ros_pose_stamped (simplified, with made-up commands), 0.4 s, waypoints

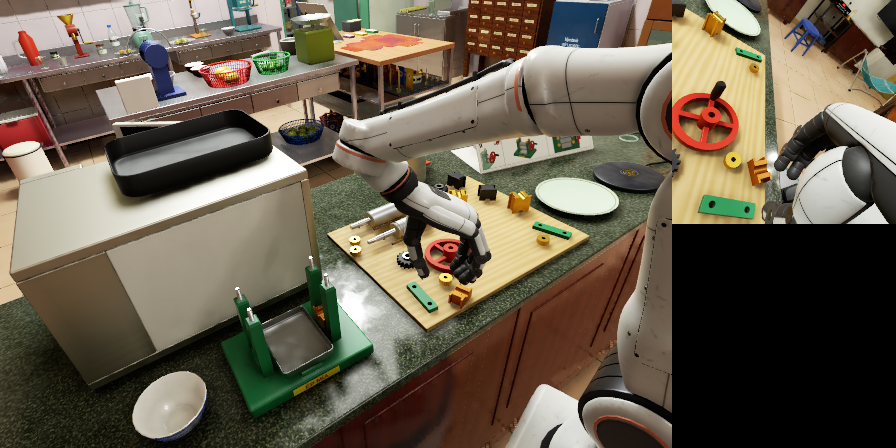R 400 -132 111, -7 7 -99, -70 -72 0, 41, tips 21 35 177, 30 98 178, 5 98 178, -18 98 173, -39 101 155. Base. Camera 124 412 626, 58 -59 -56, -75 -66 -9
pose: {position: {x: 0.3998, y: -0.1317, z: 0.1106}, orientation: {x: -0.925, y: 0.376, z: 0.047, w: 0.021}}
gripper: {position: 0.0414}
thumb: {thumb_x: 0.0209, thumb_y: 0.0350, thumb_z: 0.1765}
index: {index_x: 0.0297, index_y: 0.0975, index_z: 0.1775}
middle: {middle_x: 0.0054, middle_y: 0.0978, middle_z: 0.1775}
ring: {ring_x: -0.0182, ring_y: 0.0982, ring_z: 0.1728}
little: {little_x: -0.0394, little_y: 0.1007, little_z: 0.1549}
base: {forward: 0.0000, left: 0.0000, turn_left: 0.000}

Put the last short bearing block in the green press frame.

pose: {position: {x: 0.3823, y: -0.1570, z: 0.0917}, orientation: {x: -0.814, y: 0.580, z: 0.021, w: 0.009}}
gripper: {position: 0.0413}
thumb: {thumb_x: 0.0212, thumb_y: 0.0352, thumb_z: 0.1765}
little: {little_x: -0.0394, little_y: 0.1009, little_z: 0.1549}
base: {forward: 0.0000, left: -0.0001, turn_left: 0.000}
